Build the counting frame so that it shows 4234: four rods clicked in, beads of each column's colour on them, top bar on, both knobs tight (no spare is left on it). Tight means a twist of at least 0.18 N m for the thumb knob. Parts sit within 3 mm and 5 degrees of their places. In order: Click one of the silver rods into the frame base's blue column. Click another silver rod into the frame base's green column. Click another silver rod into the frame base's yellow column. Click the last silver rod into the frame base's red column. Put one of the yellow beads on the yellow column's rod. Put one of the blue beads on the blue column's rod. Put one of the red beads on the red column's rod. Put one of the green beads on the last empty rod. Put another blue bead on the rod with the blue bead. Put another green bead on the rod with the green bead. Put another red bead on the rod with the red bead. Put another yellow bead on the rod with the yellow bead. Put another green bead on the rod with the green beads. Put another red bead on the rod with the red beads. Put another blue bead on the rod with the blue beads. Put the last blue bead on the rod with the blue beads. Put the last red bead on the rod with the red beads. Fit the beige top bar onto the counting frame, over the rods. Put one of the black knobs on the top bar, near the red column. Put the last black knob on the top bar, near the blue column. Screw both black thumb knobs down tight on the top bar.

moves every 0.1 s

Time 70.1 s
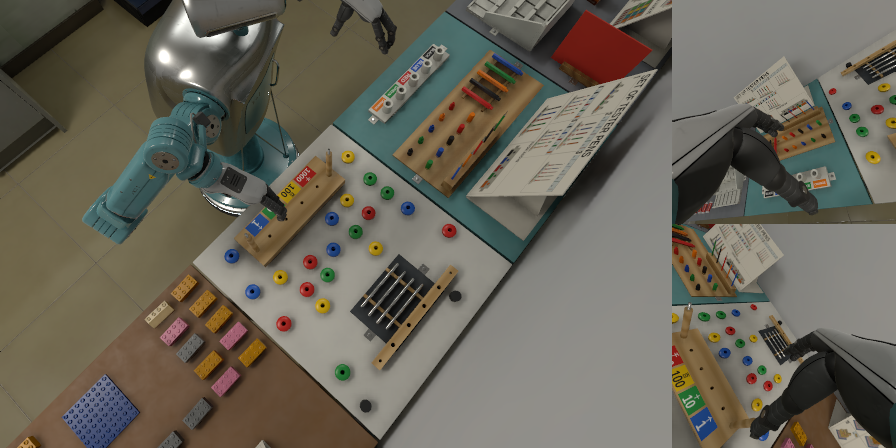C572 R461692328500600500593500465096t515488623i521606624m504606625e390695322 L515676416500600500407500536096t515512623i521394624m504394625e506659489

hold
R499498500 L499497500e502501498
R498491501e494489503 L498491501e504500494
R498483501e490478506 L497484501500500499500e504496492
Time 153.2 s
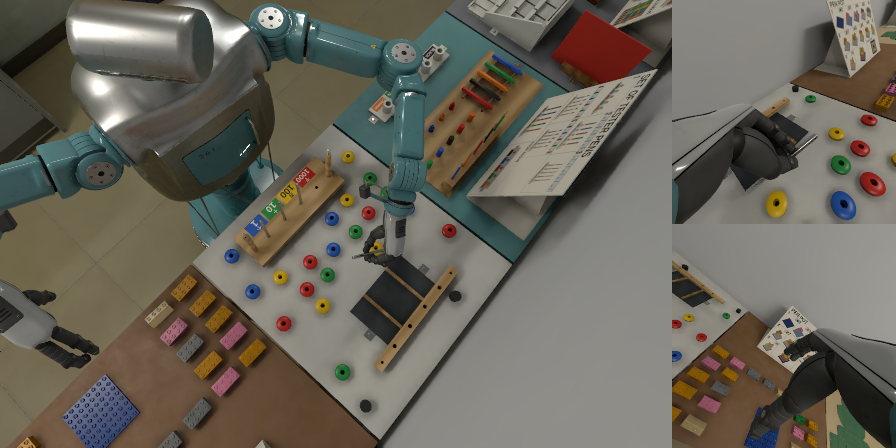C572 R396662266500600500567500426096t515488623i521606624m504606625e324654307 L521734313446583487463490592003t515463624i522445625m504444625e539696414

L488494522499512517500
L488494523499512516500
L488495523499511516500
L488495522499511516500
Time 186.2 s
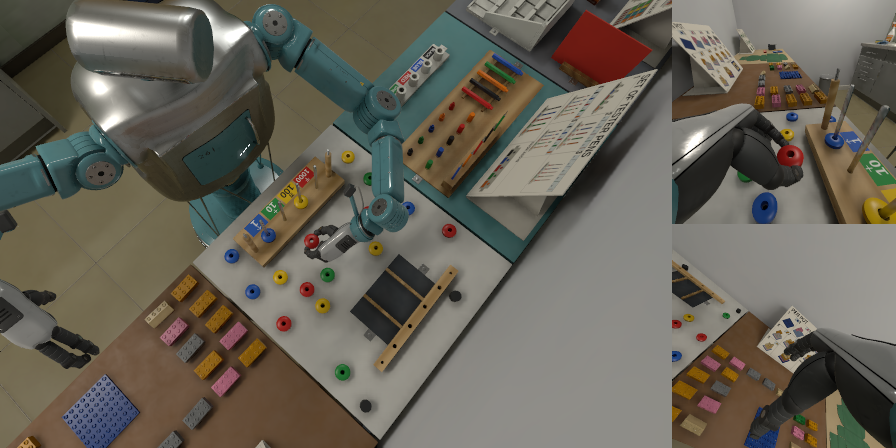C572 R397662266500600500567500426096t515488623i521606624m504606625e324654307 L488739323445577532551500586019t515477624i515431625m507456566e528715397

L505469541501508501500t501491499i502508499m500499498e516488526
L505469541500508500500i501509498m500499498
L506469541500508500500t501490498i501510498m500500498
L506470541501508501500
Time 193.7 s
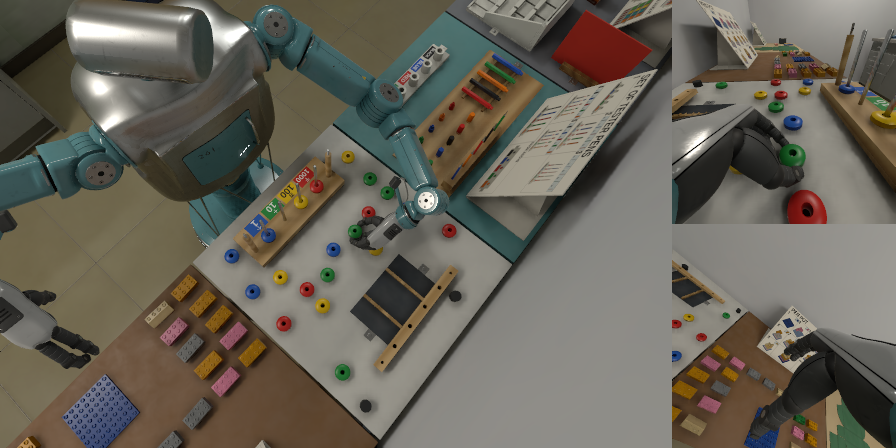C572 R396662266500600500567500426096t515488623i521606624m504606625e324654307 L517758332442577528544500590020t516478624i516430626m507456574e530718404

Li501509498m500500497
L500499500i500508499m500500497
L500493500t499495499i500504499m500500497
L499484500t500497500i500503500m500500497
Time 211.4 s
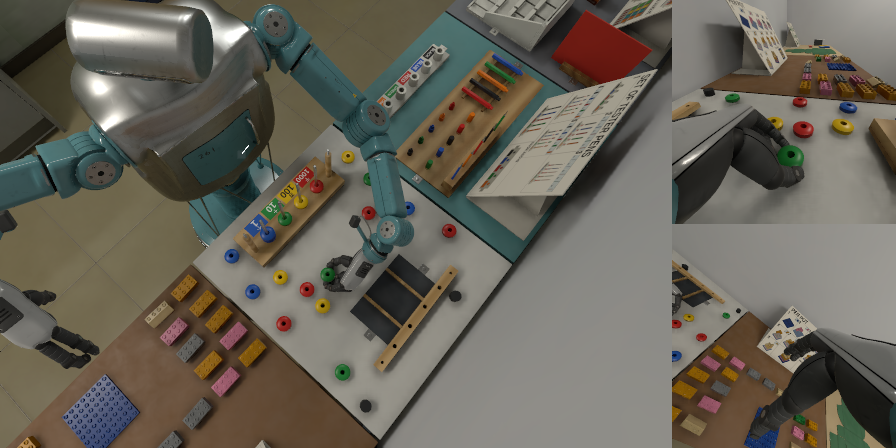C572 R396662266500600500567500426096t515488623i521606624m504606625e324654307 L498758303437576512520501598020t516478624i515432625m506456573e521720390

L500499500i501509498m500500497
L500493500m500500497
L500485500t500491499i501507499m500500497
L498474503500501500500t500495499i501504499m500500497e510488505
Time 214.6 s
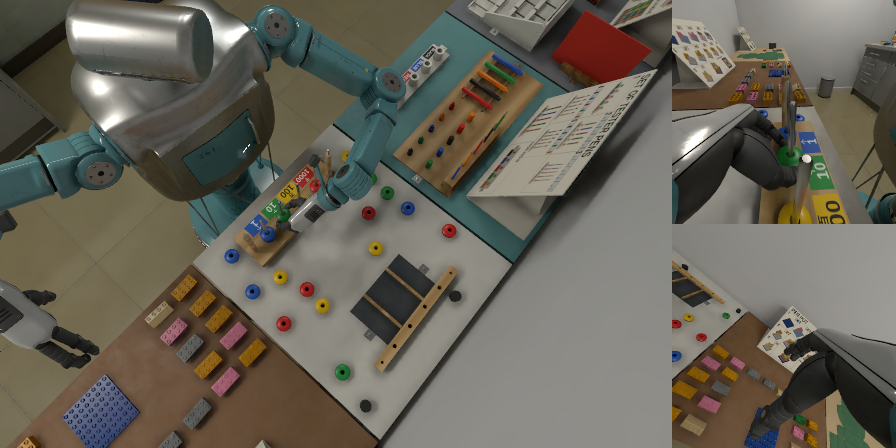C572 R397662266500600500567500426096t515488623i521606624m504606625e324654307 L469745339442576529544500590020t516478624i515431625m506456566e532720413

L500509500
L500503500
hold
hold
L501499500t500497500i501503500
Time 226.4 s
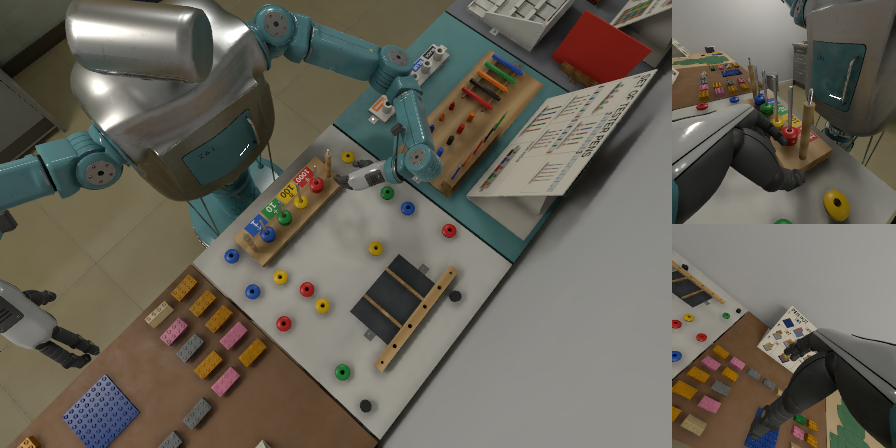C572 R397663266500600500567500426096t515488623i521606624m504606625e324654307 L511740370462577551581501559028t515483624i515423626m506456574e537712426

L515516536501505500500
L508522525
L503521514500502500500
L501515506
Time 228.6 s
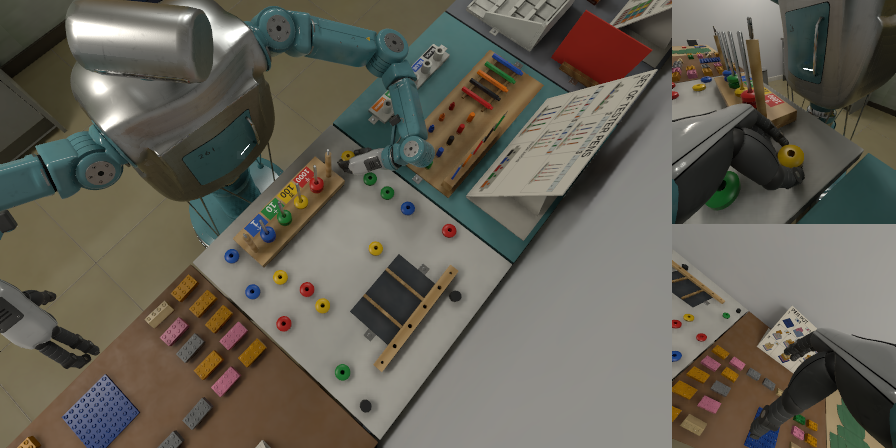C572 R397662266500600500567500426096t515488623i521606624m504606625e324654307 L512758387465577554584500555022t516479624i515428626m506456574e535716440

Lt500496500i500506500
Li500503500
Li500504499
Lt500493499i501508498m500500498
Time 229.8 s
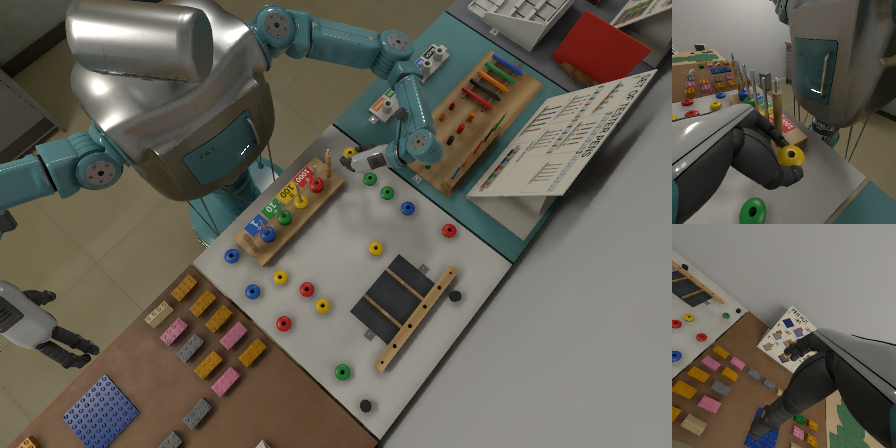C572 R397662266500600500567500426096t515488623i521606624m504606625e324654307 L512739378463576553582500557018t515477624i515432625m507456567e538711434

L500463464500498500500
L499464463500498500500i502511498m500500497
L496464462500497500500
L489465464500497500500
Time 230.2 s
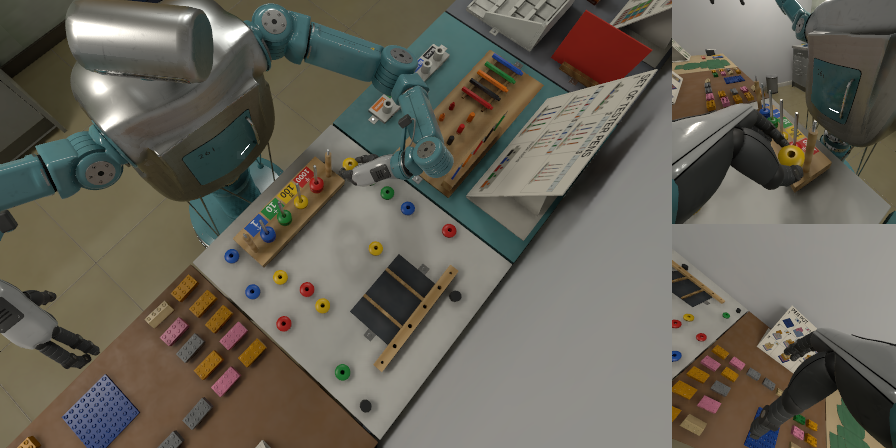C572 R397663266500600500567500426096t515488623i521606624m504606625e324654307 L511723362462576552580500560018t515477624i515432626m507456564e538706419

L481468466500497500500m500499499
L470475470500497500500
L461482476500497500500e496493482
L455489483499496500500
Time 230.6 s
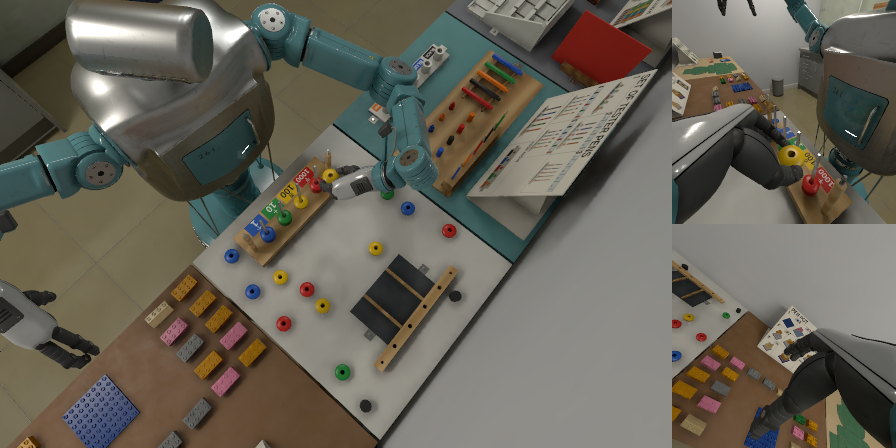C572 R397663266500600500567500426096t515488623i521606624m504606625e324654307 L497713350460576551578499563018t515477624i515432626m507455563e536702407

L455494489499496500500
L460502495
L468509500500498501500
L480512503
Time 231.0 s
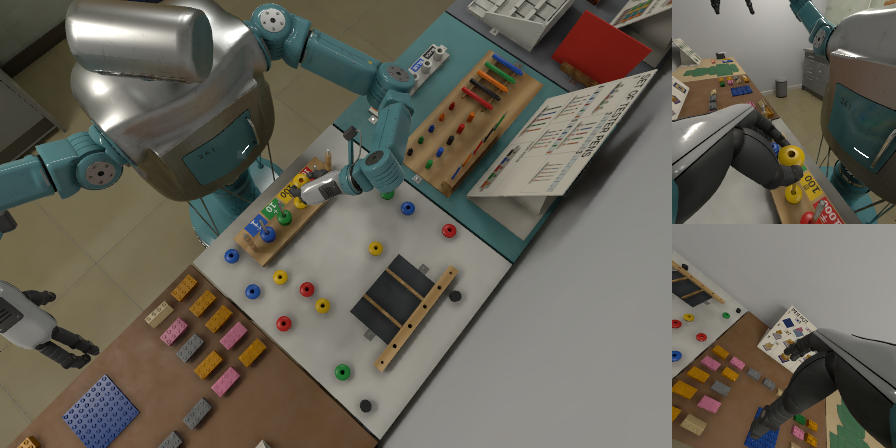C572 R396662266500600500567500426096t515488623i521606624m504606625e324654307 L483714348458577549576499565019t515477624i515432626m507455563e535704404

L490510505
L496506503
hold
L500501500
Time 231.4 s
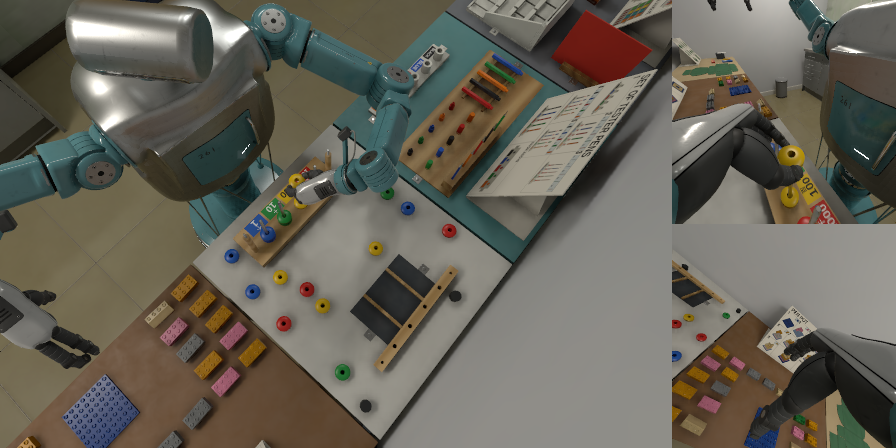C572 R397662266500600500567500426096t515488623i521606624m504606625e324654307 L480717350458576549575500566019t515477624i515432626m507455563e535706406

hold
hold
hold
L500505501
L499512501
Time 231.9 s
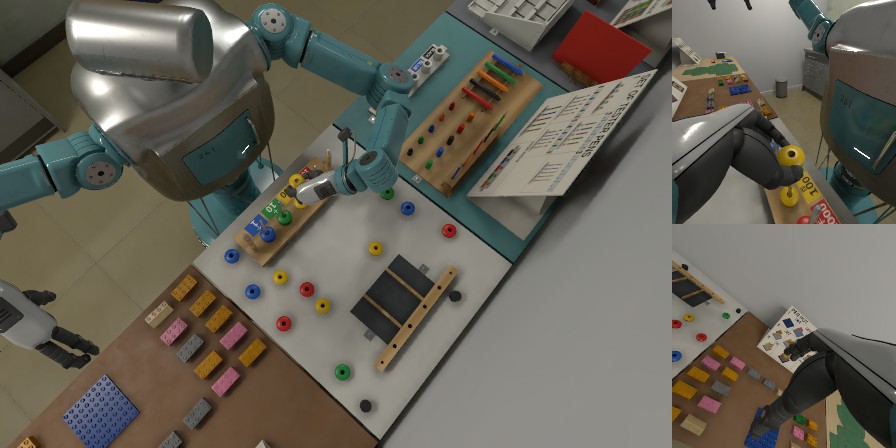C572 R396662266500600500567500426096t515488623i521606624m504606625e324654307 L480718350457576549575500566019t515477624i515432626m507455563e535706406

L499521501
L500528500
L500536500e498514507
L500542500e497515507
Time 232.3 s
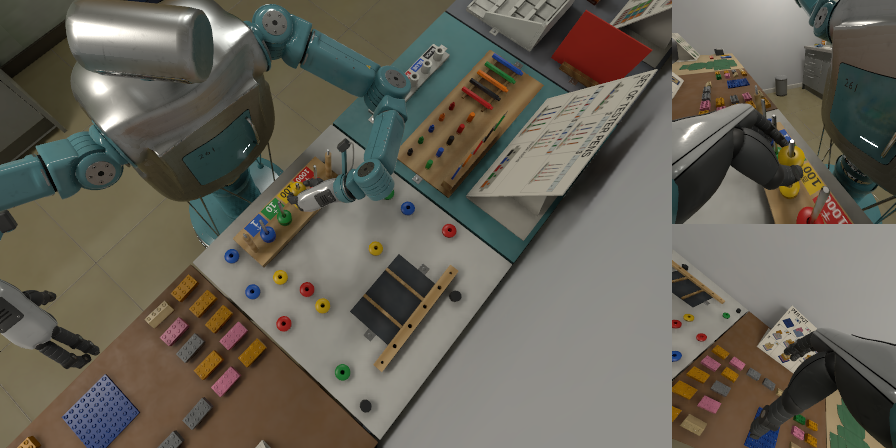C572 R397663266500600500567500426096t515488623i521606624m504606625e324654307 L480731350457576549575500566019t515477624i515432626m507455563e534712408

L500542500
L500537500
L500527500
L500518500
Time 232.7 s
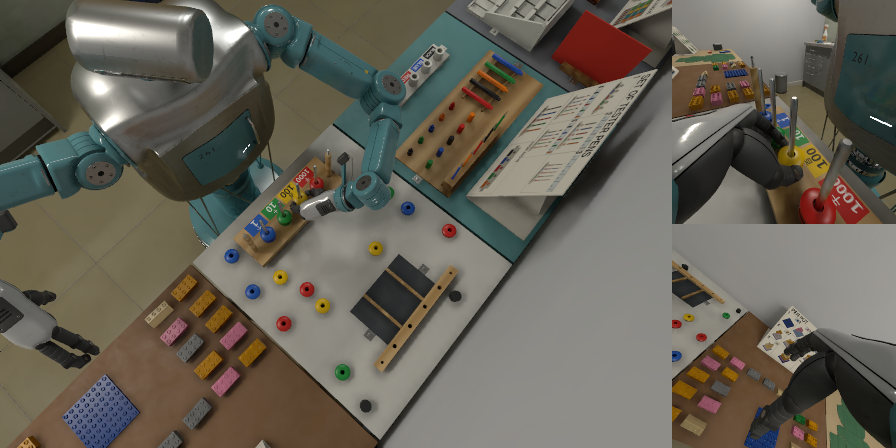C572 R397662266500600500567500426096t515488623i521606624m504606625e324654307 L480745350457576549575500566018t515477624i515432626m507455563e532718410

L500509500
hold
hold
hold
Lt500495499i500506499
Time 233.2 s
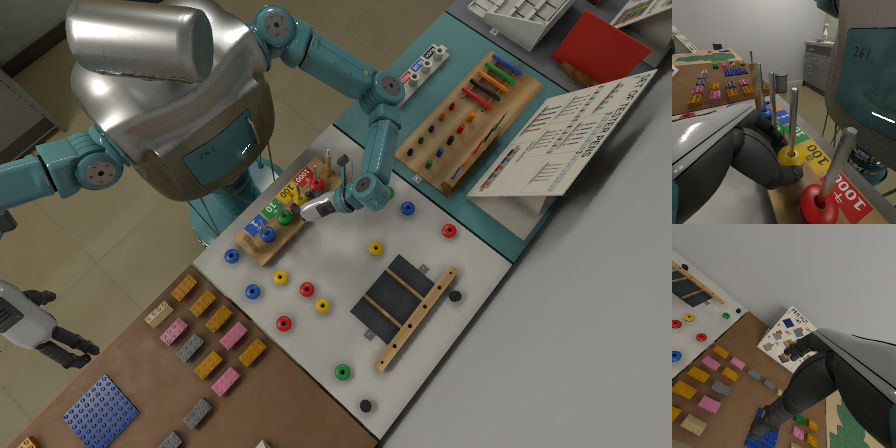C572 R397662266500600500567500426096t515488623i521606624m504606625e324654307 L480747350457576549575500566019t515477624i515432626m507455563e532719410

L501499499t500499500i500501500
Lt500501500i500499500
Lt500502500i500499500
Lt500502500i500498500
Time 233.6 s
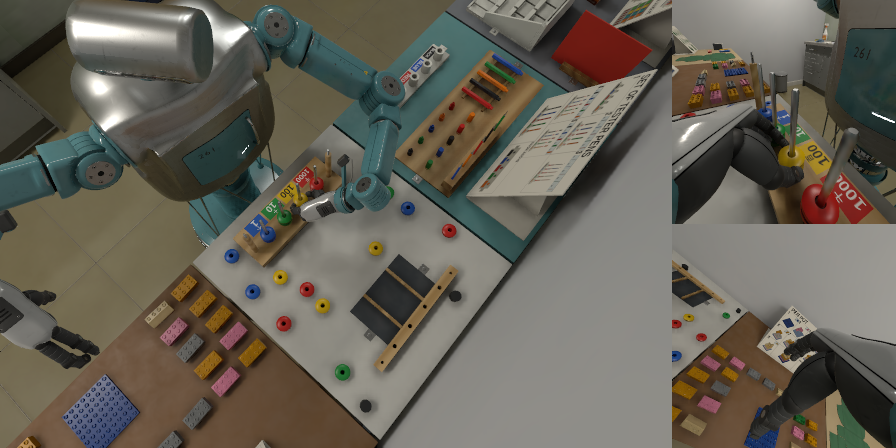C572 R397662266500600500567500426096t515488623i521606624m504606625e324654307 L480747350457576549575500566022t515479624i515430626m507455563e532719410

L501499499t500503500i500497500
L503496496t500506500i500493499m500501504
L507492492t500504500m500502507
L512487486t500502500i500496500m500502507
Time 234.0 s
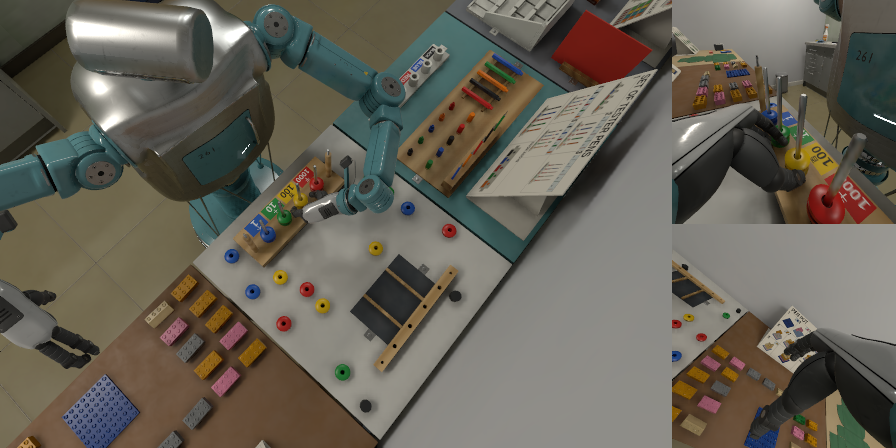C572 R397662266500600500567500426096t515488623i521606624m504606625e324654307 L482744347457576549575500566028t515483624i515423625m507457568e532718409

L518483482500499500500i500499500m500500506
L528481484500496500500m500499505
L538484491500493499500
L543492508500488499500
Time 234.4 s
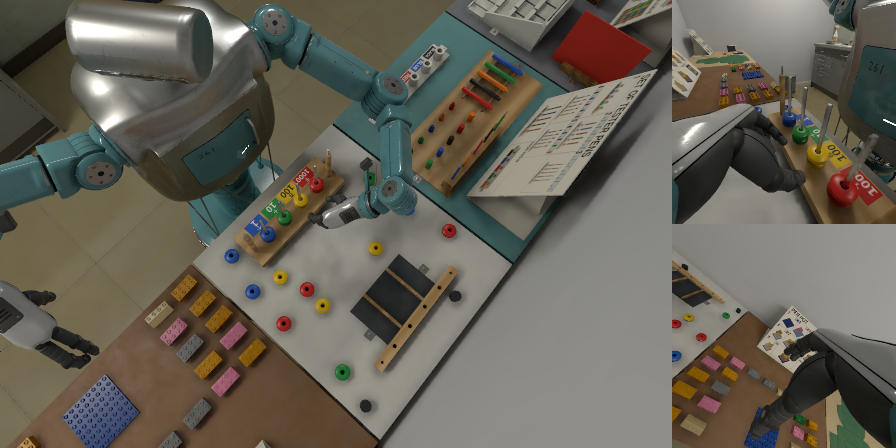C572 R396663266500600500567500426096t515488623i521606624m504606625e324654307 L495737342454577545570500571029t515483624i515423625m507456574e532713405

L545499523500484500500e515494543
L545503531500482500500e514495553
L545504532500482500500e509495552
L544505532500482500500
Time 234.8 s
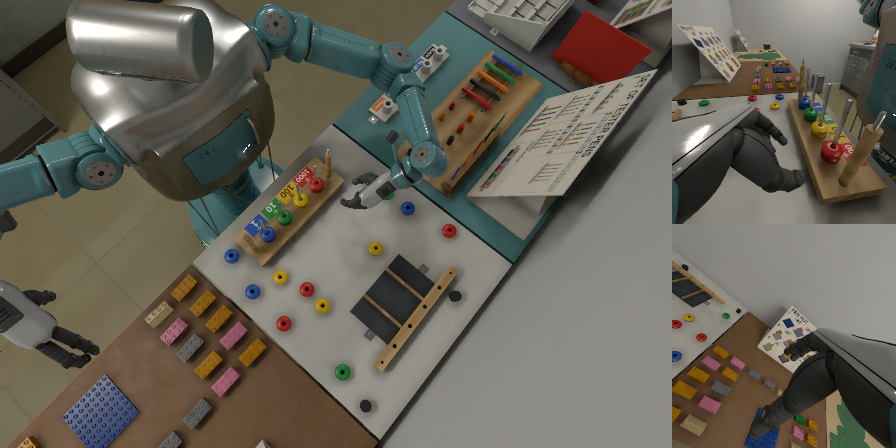C572 R397662266500600500567500426096t515488623i521606624m504606625e324654307 L512738353445577533552500586029t515483624i515423625m507456574e538711425

L544505532500482500500
L543506532500482500500
L540507530500483500500
L529514523500487499500
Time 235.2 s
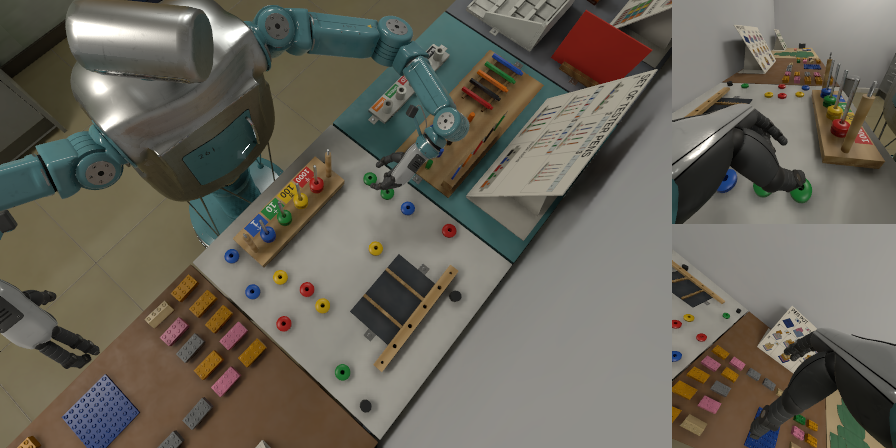C572 R397662266500600500567500426096t515488623i521606624m504606625e324654307 L531741366438577516525500597029t515483624i515423625m507456574e537709443

L517520516500492499500
L506520508501496500500
L500515503
L498509501
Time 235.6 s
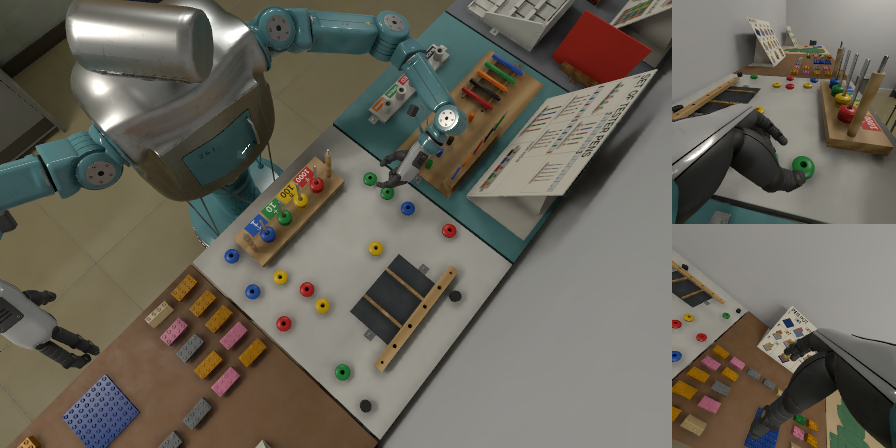C572 R397662266500600500567500426096t515488623i521606624m504606625e324654307 L533749370437577513520500598029t515483624i515423625m507456574e536710448

hold
hold
hold
L497505500
L494511500499500500500
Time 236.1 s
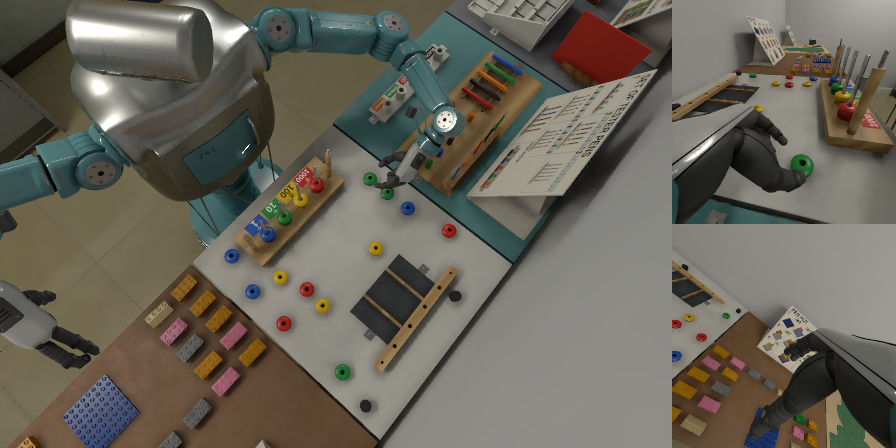C572 R397662266500600500567500426096t515488623i521606624m504606625e324654307 L533750369437577513520500598029t515483624i515423625m507456574e536711448

L491516501
L489518502e498502505
L490516502
L493512502
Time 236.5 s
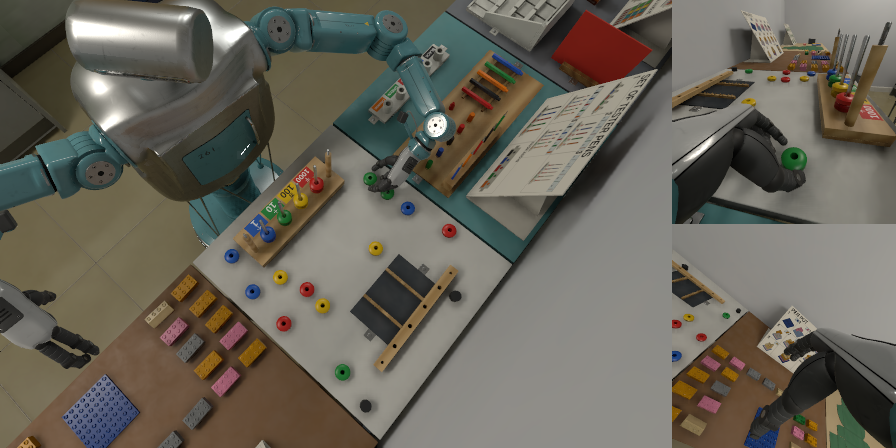C572 R397662266500600500567500426096t515488623i521606624m504606625e324654307 L529757370437577512520500598029t515483624i515423625m507456574e535712450

L496506501
L499502500
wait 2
Lt500497500i500503500
Lt500495500i500505500
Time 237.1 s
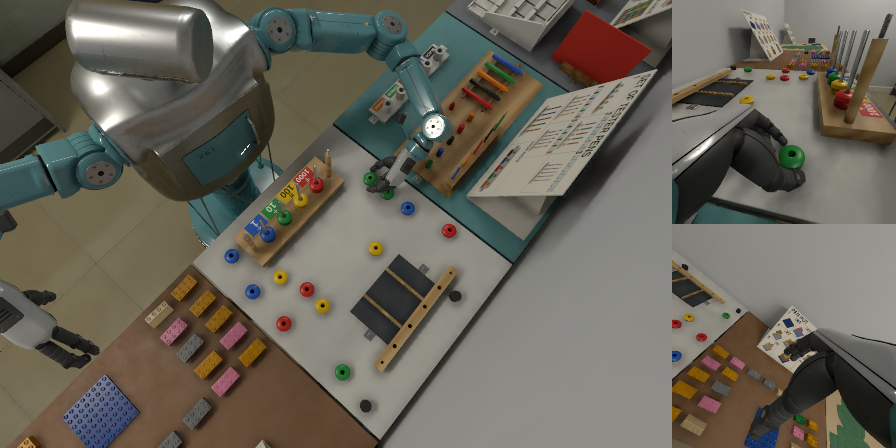C572 R397662266500600500567500426096t515488623i521606624m504606625e324654307 L528758370437577512520500598028t515483624i515424625m507456574e534713451

hold
Lt500496500i500505500
Lt500496500i500505500
Li500505500
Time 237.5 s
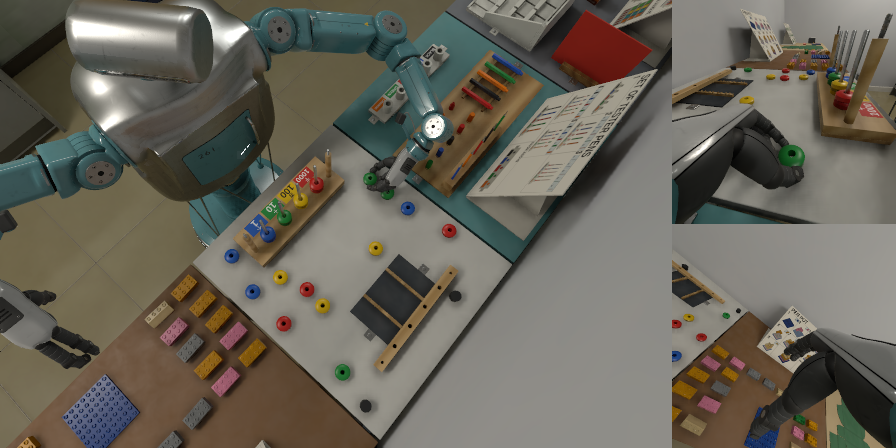C572 R397662266500600500567500426096t515488623i521606624m504606625e324654307 L528758370437577512520500598020t516478624i515430626m507456574e535713451

Lt500501500i500501500
Lt500497499i501504499
Lt500492498i501507498m500500497
Lt500489498i501509498
L500499500m500500497
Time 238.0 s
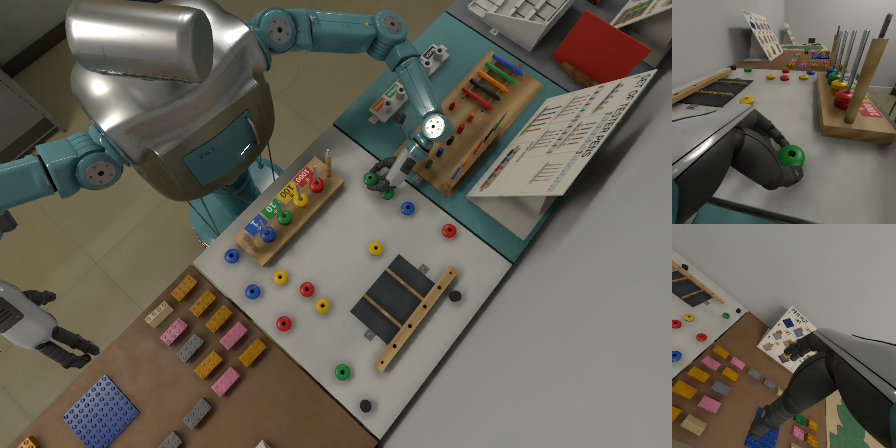C572 R397662266500600500567500426096t515488623i521606624m504606625e324654307 L528758370437577512520500598018t515477624i515431625m507456572e535713451

L499493500t501490498i501509498m500500497
L499485500m500500497
L496476498500501500500i501510498m500500497
L492468496m500500497
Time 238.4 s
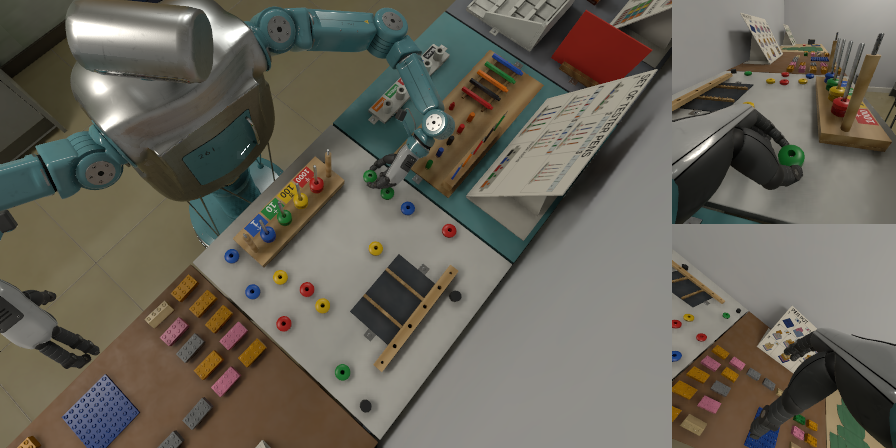C572 R397662266500600500567500426096t515488623i521606624m504606625e324654307 L527754370437577512520500598018t515476624i515431625m507456569e535711451

L483464490501502500500
L475462484501504500500m500500497
L468463480500505501500
L466465478500504501500m500500497
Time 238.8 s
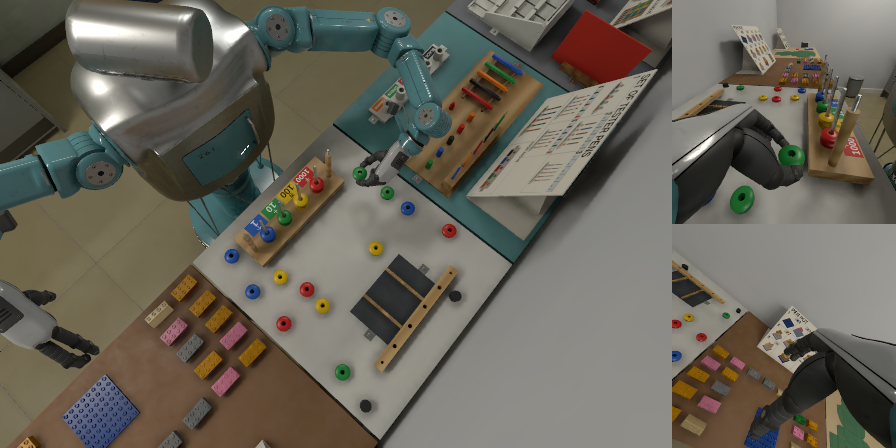C572 R397662266500600500567500426096t515488623i521606624m504606625e324654307 L517737364438577516525500597018t515476624i515431625m507456565e537708448

L464467477500504500500e506494477
L463468477500505500500e506493473
L461470476499505501500m500499499e505495468
L460474475499505501500
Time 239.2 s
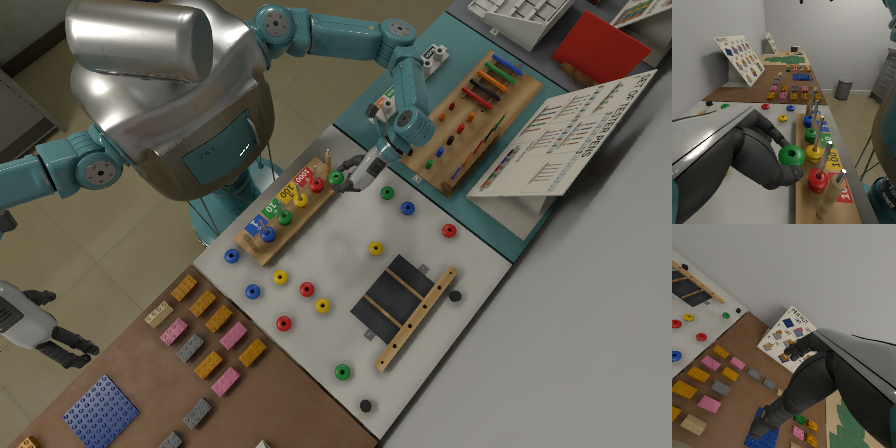C572 R396663266500600500567500426096t515488623i521606624m504606625e324654307 L502723355439577521532500595018t515476624i515431625m507456563e539706436

L459478474500505500500
L457481473500506500500
L457484473500506500500
L458488474500505501500
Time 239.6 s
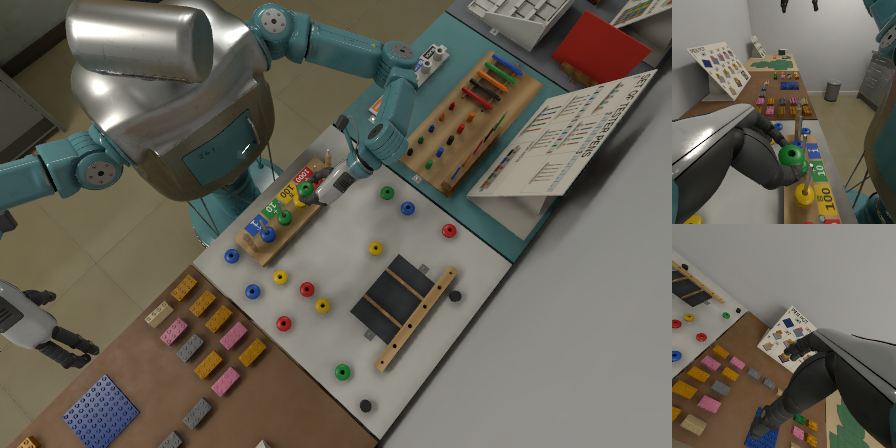C572 R396662266500600500567500426096t515488623i521606624m504606625e324654307 L484715344442577526540499592018t515476624i515431625m507455562e539704418

L463496481499504501500e494497469
L469503489499503500500
L480507498
L489509503
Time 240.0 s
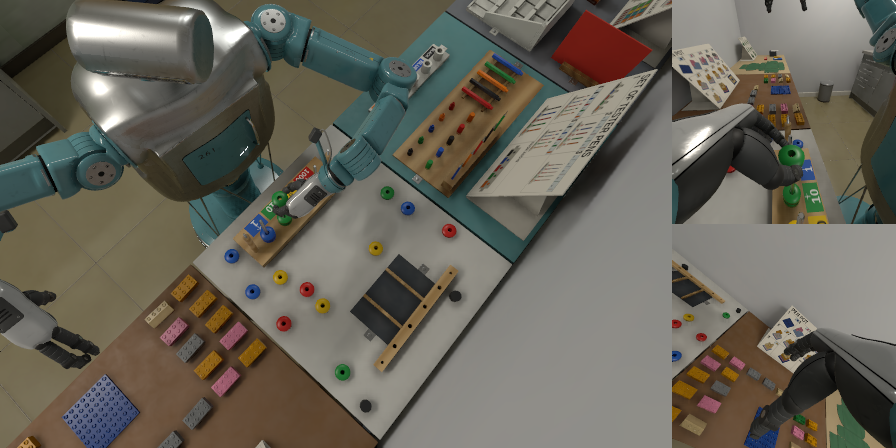C572 R397663266500600500567500426096t515488623i521606624m504606625e324654307 L471715338443577529544499590018t515476624i515431625m507455562e536704408

L496507503
hold
hold
hold
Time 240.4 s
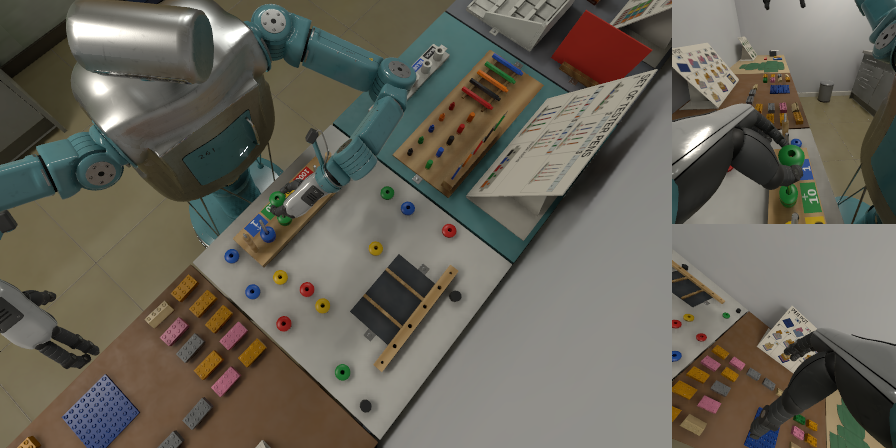C572 R396662266500600500567500426096t515488623i521606624m504606625e324654307 L470717339443577528544500590018t515476624i515431625m507455562e536705409

L501505500
L502510499
L501517499
L500524499
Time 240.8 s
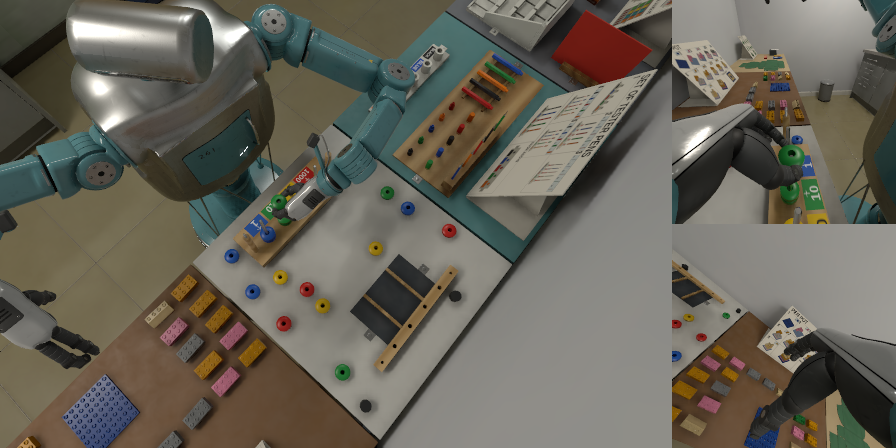C572 R397662266500600500567500426096t515488623i521606624m504606625e324654307 L470722339442577528544500590018t515476624i515431625m507455562e536707409

L500532500
L501537500
L500537500
L500533500
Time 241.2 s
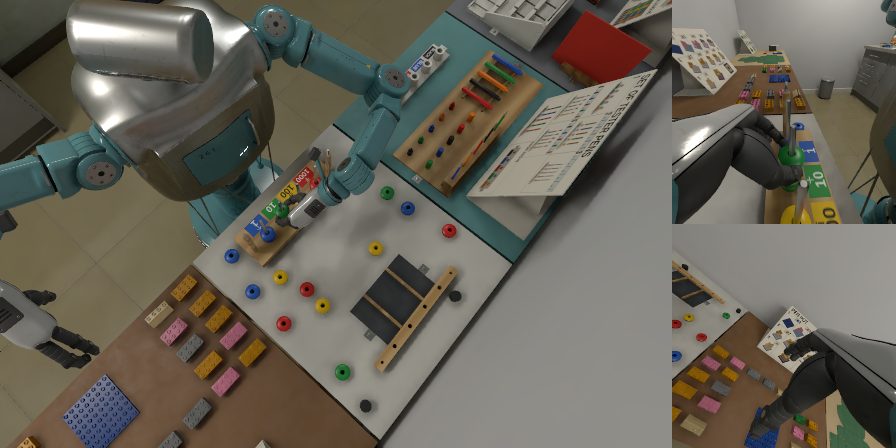C572 R397662266500600500567500426096t515488623i521606624m504606625e324654307 L470737339442577528544500590018t515476624i515431625m507455562e534715412

L500524500
L500516501
L500508501
L500503500
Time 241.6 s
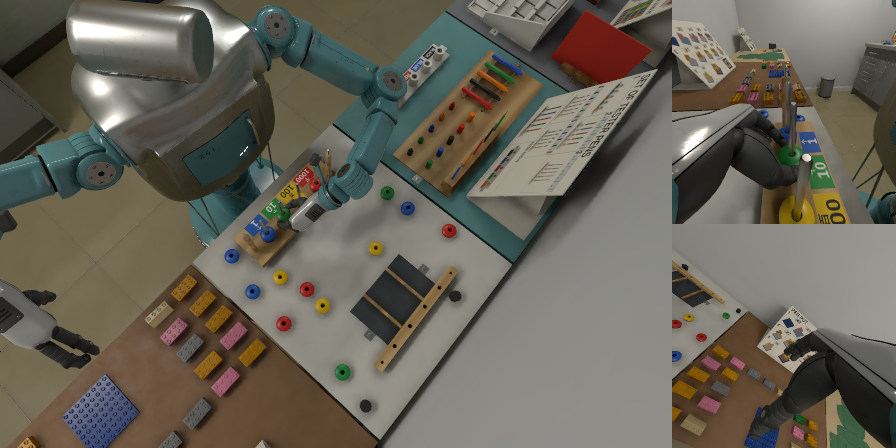C572 R397662266500600500567500426096t515488623i521606624m504606625e324654307 L470743339442577528544500590018t515476624i515431625m507455562e533719413

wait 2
Lt501495499i501505499
L501499499t500501500i500501500
Li500499500
L501499500t500501500i500498500
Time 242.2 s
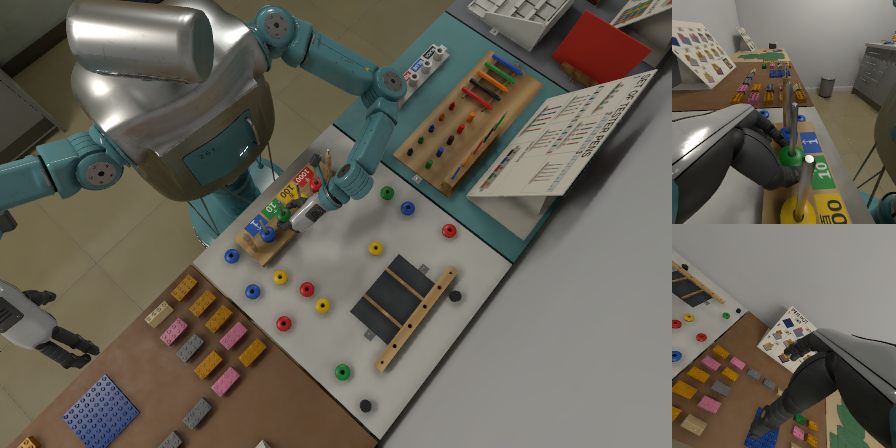C572 R397662266500600500567500426096t515488623i521606624m504606625e324654307 L470743339442577528544500590021t515478624i515430625m507455562e533718413

Lt500502500i500498500
L501499500t500503500i500497500
L505496498t500505500i500495500m500501504
L510492495t500503500i500495500m500501506
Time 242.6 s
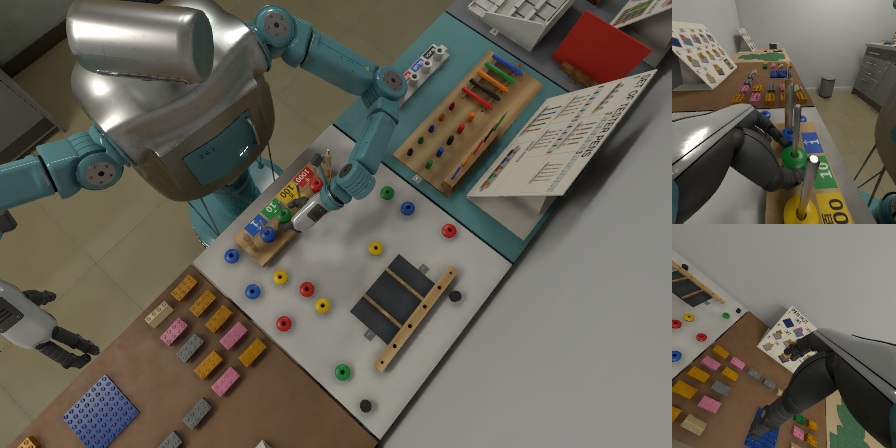C572 R397662266500600500567500426096t515488623i521606624m504606625e324654307 L471742338442577528544500590025t515481624i515427625m507456563e533718413

L517487491m499500507e503489495
L523483487t500501500m499500506
L528483479500497500500m500500506
L529486470500493500500
